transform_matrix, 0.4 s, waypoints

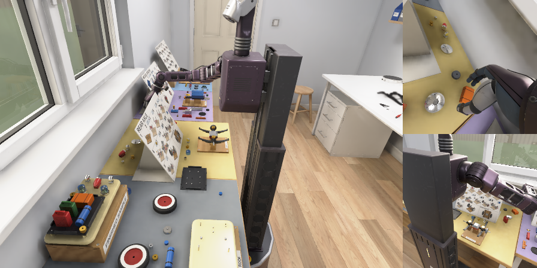R 503 -343 119, -14 -5 -99, 85 50 -15, 50, tips 12 8 105, 20 70 105, 5 71 105, -9 34 55, -18 33 50. Base. Camera 178 983 734, 2 -86 -50, -100 -4 3
matrix: -0.502 0.853 -0.142 0.503 0.864 0.500 -0.050 -0.343 0.028 -0.148 -0.989 0.119; gripper: 0.050; thumb: 0.012 0.008 0.105; index: 0.020 0.070 0.105; middle: 0.005 0.071 0.105; ring: -0.009 0.034 0.055; little: -0.018 0.033 0.050
base: 0.000 0.000 0.000

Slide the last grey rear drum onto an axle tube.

matrix: -0.555 0.824 -0.115 0.520 0.829 0.560 0.012 -0.329 0.074 -0.088 -0.993 0.119; ring: -0.009 0.034 0.054
